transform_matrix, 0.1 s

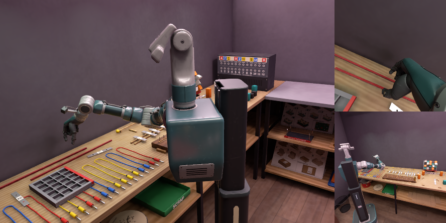R 616 -440 113, 18 22 -96, 75 -66 -2, 31, tips 15 14 125, 15 77 126, 6 43 74, -10 40 66, -22 39 59. Base. Camera 99 782 670, 1 -94 -34, -100 1 -6
matrix: 0.637 0.751 0.175 0.616 0.717 -0.660 0.224 -0.440 0.284 -0.017 -0.959 0.113; gripper: 0.031; thumb: 0.015 0.014 0.125; index: 0.015 0.077 0.126; middle: 0.006 0.043 0.074; ring: -0.010 0.040 0.066; little: -0.022 0.039 0.059
base: 0.000 0.000 0.000

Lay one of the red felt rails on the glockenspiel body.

matrix: 0.636 0.751 0.178 0.616 0.719 -0.660 0.217 -0.441 0.280 -0.011 -0.960 0.108; gripper: 0.018; thumb: 0.015 0.023 0.125; index: 0.015 0.065 0.126; ring: -0.010 0.040 0.067; little: -0.021 0.039 0.059
